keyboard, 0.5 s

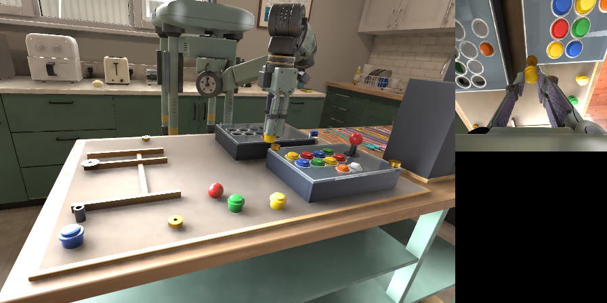R 127 172 619, 0 100 -1, 31 -1 -95, 23. Base. Camera 305, 3 38 93, 100 -8 0

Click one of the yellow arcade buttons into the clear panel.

> a3 f2 w121 x9
